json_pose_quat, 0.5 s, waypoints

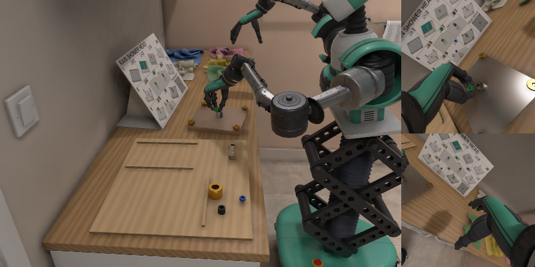R 400 -328 239, 0 0 -100, 100 0 0, 96, tips 15 -12 123, 21 106 124, 4 106 125, -13 107 122, -28 104 102. L 514 -5 71, 3 -2 -100, -87 48 -4, 10, tips 15 -32 125, 24 -56 126, 6 -59 125, -10 -43 56, -22 -42 51. Base. Camera 446 1185 625, 10 -87 -49, -100 -10 -3
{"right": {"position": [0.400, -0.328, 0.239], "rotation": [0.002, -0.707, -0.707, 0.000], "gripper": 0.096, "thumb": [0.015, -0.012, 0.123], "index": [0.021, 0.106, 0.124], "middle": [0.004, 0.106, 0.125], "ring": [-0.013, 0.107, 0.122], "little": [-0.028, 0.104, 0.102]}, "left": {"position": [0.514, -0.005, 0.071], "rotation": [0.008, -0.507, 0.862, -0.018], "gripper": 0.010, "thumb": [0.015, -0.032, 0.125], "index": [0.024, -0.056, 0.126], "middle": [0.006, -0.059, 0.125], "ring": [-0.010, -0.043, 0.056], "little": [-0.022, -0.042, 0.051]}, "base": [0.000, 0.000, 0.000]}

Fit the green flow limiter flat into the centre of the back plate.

{"left": {"position": [0.513, -0.010, 0.071], "gripper": 0.000, "thumb": [0.016, -0.045, 0.121], "index": [0.023, -0.050, 0.124], "middle": [0.006, -0.054, 0.123], "little": [-0.021, -0.041, 0.051]}}
